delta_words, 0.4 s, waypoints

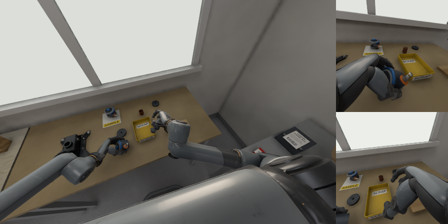R -77 504 326, -62 78 9, 14 -1 99, 38, tips 17 9 115, 27 84 117, 6 44 75, -13 40 67. L -253 607 242, 61 74 27, 43 -2 -90, 51, tips 18 -10 123, 27 -86 125, 6 -67 125, -15 -71 121. Base. Camera 665, 0 78 62, 100 0 0

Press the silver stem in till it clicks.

R right 75 up 10 near 14 tipaway 1 cw 4 tipleft 11 close 1t500500500i500500500m500500499r500500500 L right 6 up 3 away 1 tipnear 7 cw 2 tipleft 17 close 15t502473496i503514499m500508498r498501500 B500500500
